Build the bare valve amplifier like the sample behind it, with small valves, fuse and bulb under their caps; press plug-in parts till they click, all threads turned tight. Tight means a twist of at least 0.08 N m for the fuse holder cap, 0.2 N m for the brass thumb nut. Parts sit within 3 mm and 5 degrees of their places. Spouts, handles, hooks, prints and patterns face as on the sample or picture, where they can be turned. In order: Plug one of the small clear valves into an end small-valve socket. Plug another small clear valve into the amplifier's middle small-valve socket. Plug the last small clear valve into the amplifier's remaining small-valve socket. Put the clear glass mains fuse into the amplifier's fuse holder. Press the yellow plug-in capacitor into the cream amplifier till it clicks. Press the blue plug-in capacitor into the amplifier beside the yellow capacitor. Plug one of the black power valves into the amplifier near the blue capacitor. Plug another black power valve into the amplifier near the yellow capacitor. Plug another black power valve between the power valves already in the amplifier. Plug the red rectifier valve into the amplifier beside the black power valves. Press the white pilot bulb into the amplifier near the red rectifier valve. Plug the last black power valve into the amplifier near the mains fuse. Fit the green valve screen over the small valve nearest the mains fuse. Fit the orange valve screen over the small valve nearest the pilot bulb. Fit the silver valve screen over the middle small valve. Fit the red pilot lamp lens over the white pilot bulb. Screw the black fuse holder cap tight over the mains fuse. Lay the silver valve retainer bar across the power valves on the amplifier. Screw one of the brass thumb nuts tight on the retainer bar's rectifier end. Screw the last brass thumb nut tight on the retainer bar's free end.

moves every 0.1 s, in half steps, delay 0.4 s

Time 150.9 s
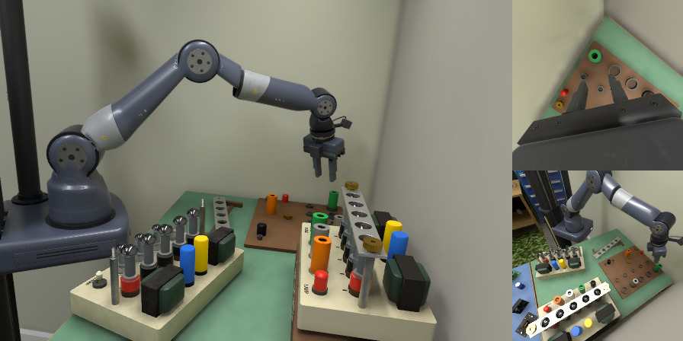C517 R563586522521595522571500430040e467507490

hold
hold
hold
hold
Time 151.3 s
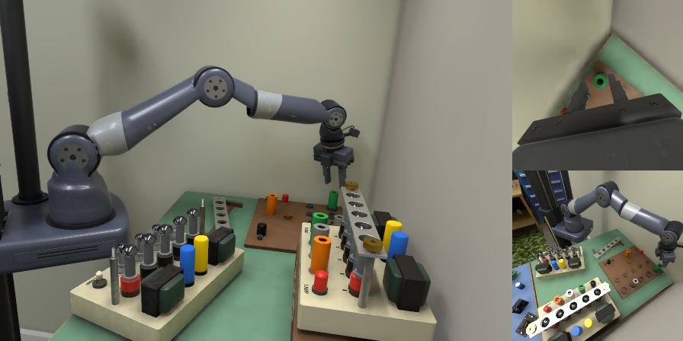C517 R571594530522595523572500431040e476522495

hold
R496498497
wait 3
R500514498
R501532496
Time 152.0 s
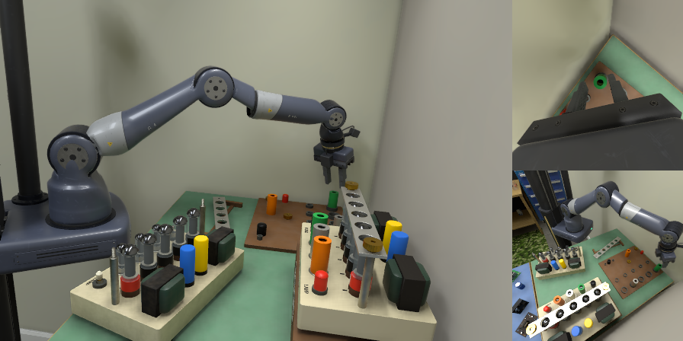C517 R571594530523595524572500431040e476522495

R501542496
R498540498
R498534500
R498526500
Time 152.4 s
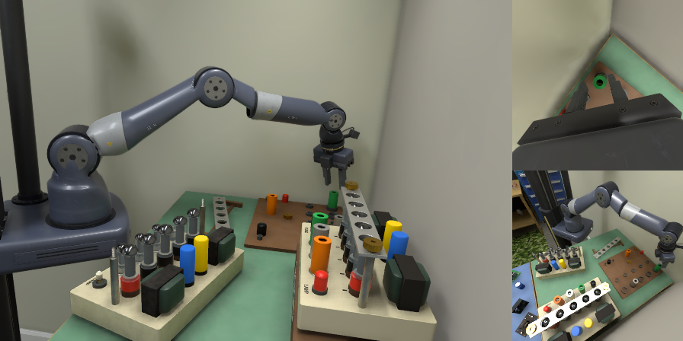C517 R571596529523595524572500431040e476522495

R498516500
hold
hold
hold
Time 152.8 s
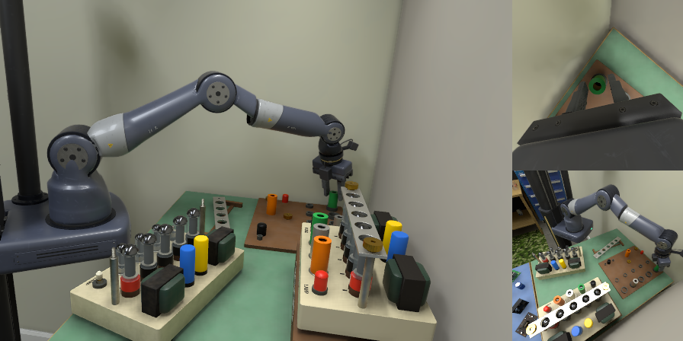C517 R571604529523595524572500431040e478525495

R498498498500500500460
hold
hold
hold
hold
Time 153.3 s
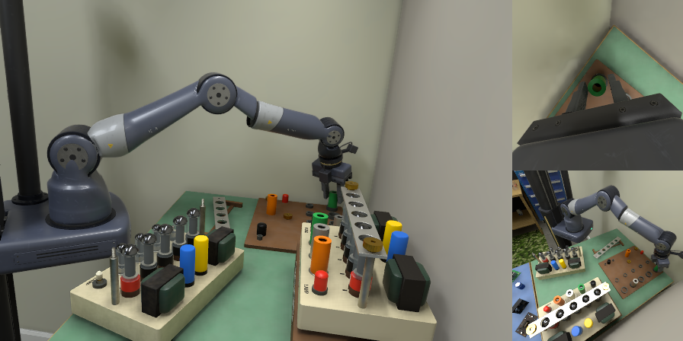C517 R571606529523595524572500431040e478526496

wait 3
R498494500
R498486500
R498476500
R498466500
R498470498
R498478498
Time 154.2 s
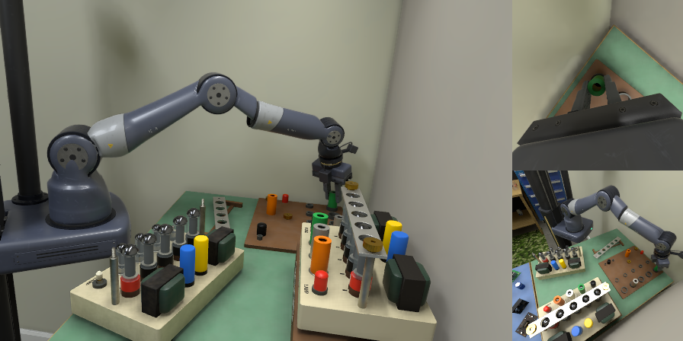C517 R571606529523595524572500431027e478526495

R496490497497502504500
hold
hold
R496502499497502504500
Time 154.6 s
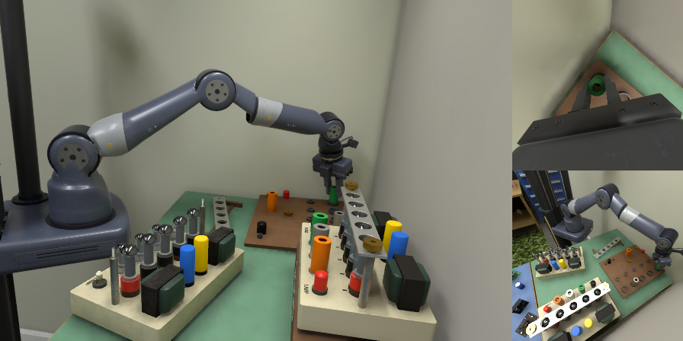C517 R571601529523594524573500431027e477524495

R496508499497502506500
R496512497497502506500
R496510497497502504500
R498508498497502504500
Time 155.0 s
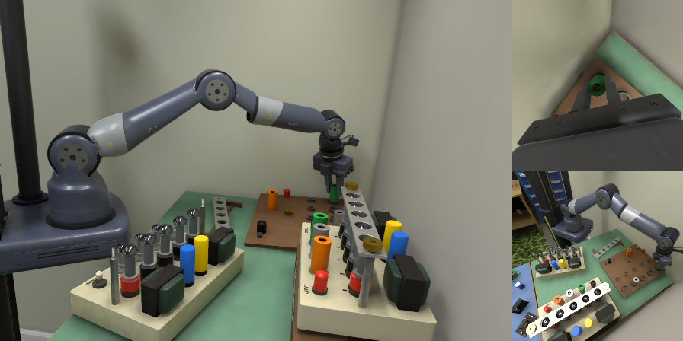C517 R571600529523594524573500431027e477524495

R498502498
R498500498500496500500
R496498499500490500500
R496498497500488500500
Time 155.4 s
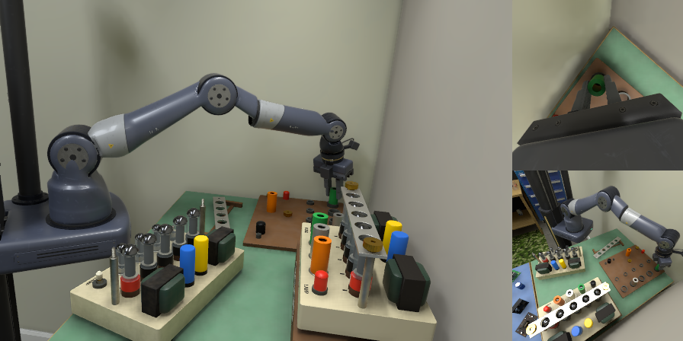C517 R571603529520595522572500431027e478527496

R496500499500486500500
R496500499500484500500
R498500500500484500500
R498500500500488500500
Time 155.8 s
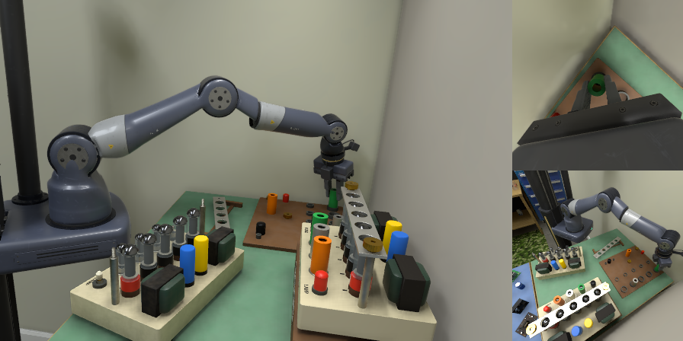C517 R571604529519596522575500433027e479528496

hold
hold
R498496500500492500500
R498490500500488502500
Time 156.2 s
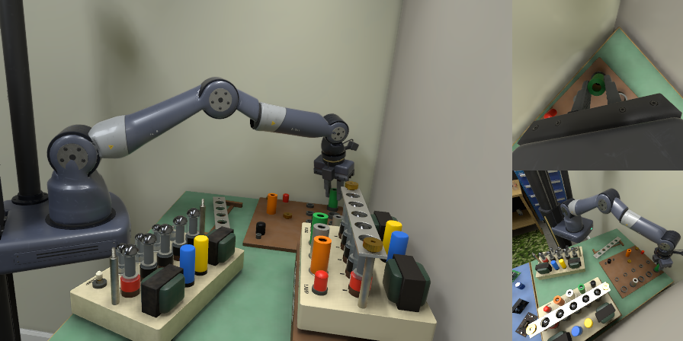C517 R571604529518596524580500440027e479529495

R498482500500486500500
R500476498500488500500
R498480498
R498492500500496500500
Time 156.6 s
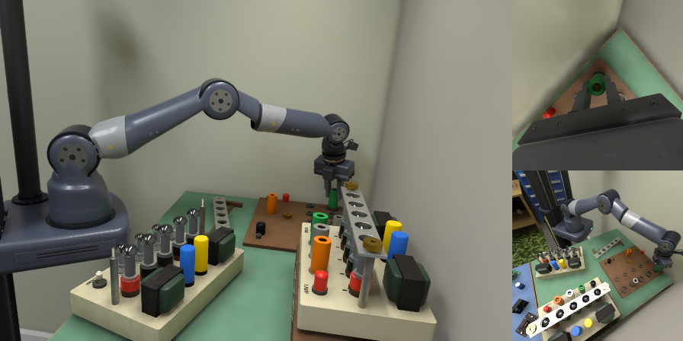C517 R571604529517596524581500442026e480530495

R498502500
hold
hold
R480492483
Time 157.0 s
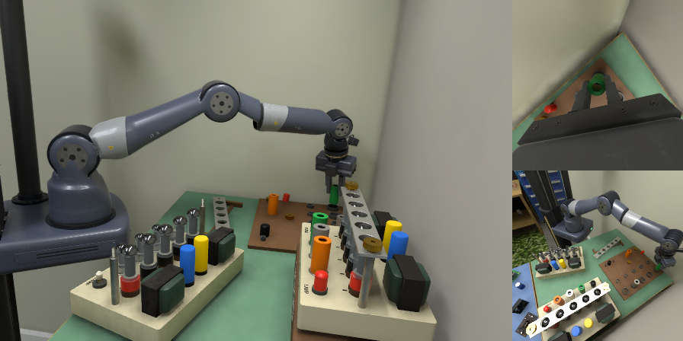C517 R571600529515596525585501448026e480531495

R458482466
R436472449500504498500
R424470437498506500500
R420468435498510502500
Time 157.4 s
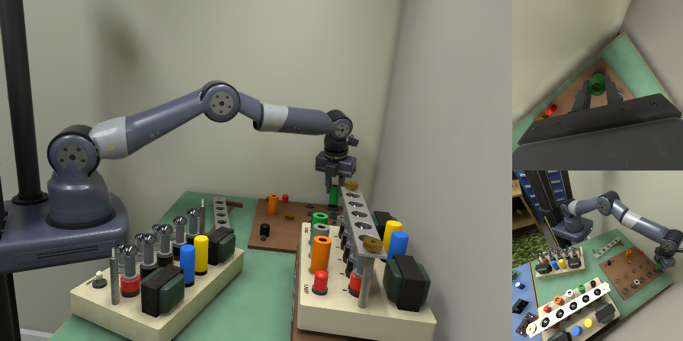C517 R571601529514596525586500449026e480531495

R420470435499512504500
R420470433499514504500
R420470433498516502500
R422470435498518502500
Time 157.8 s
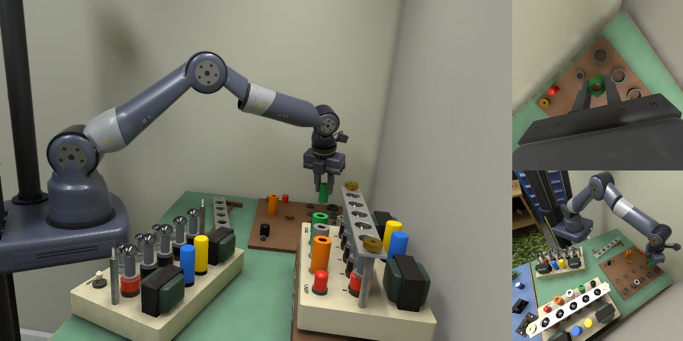C517 R559596519516596525584499446026e470511489

R422470433497518504500
R420470433497518504500
R420468433500518502500
R420468433500518502500
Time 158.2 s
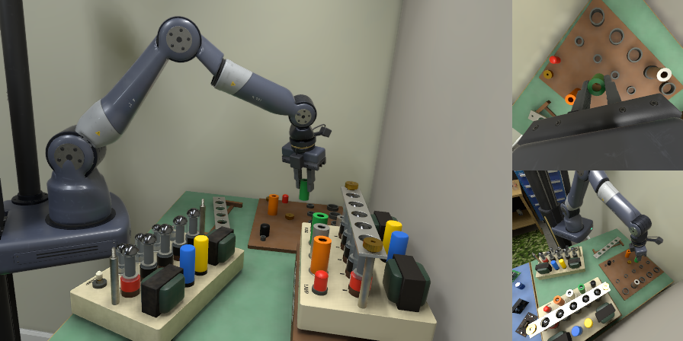C517 R542589504518596522578500438026e456495482

R422470433500518502500
R422470433498518502500
R424470435498518502500
R424470435500518502500
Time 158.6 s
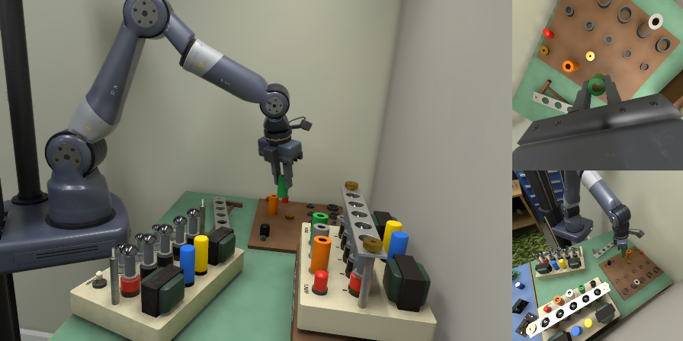C517 R525583490519596519569501427026e439484477

R424470435500518502500
R424468433498518500500
R424470435498518500500
R424470435500518502500
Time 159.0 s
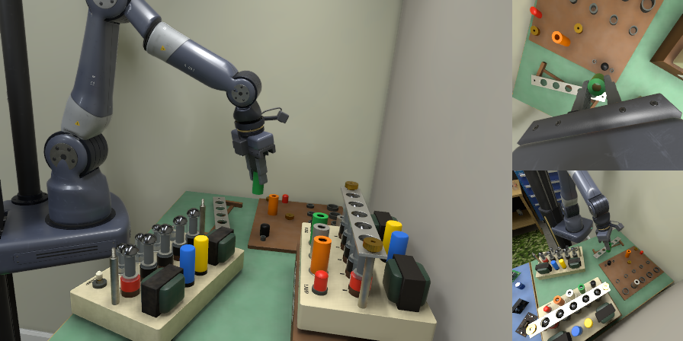C517 R508576475521596516558500419026e422477473

R426470435500518502500
R424472433500518500500
R424478433500518500500
R425490431500516502500
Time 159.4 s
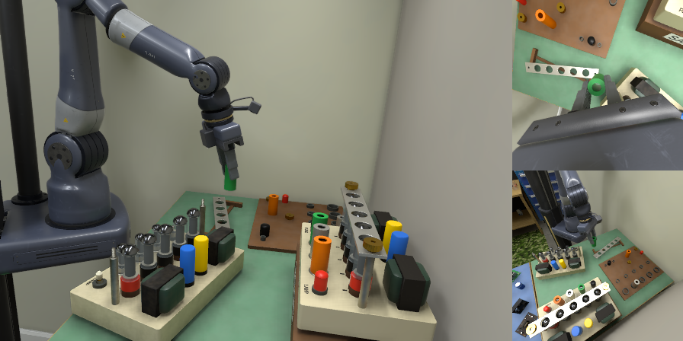C517 R491569461524596512546500411026e404474474

R425506431500514502500
R433534440500512500500
R446558452498508500500
R468566469498504502500
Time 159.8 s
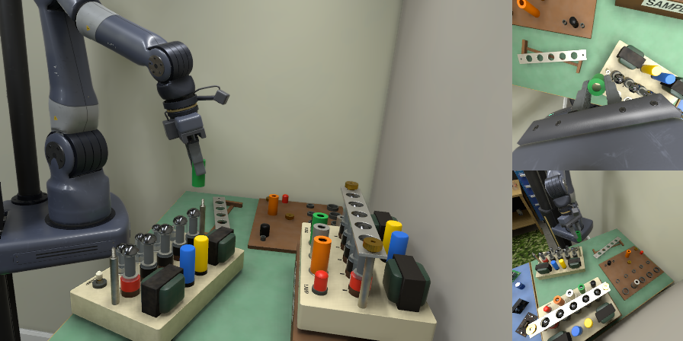C517 R474563446526596510534501406026e391474479

R488558486
R497534495
hold
hold
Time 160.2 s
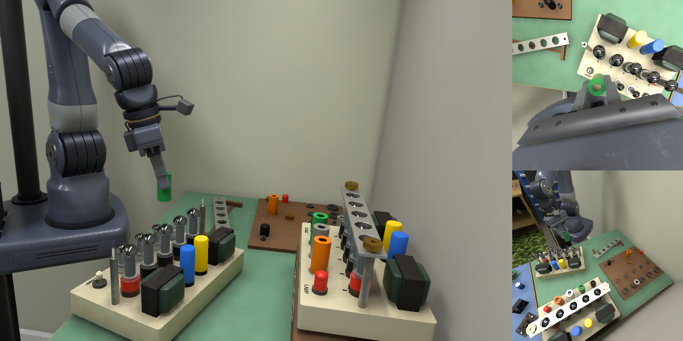C517 R460570433527596508525501403026e391474483

hold
hold
hold
R502502500
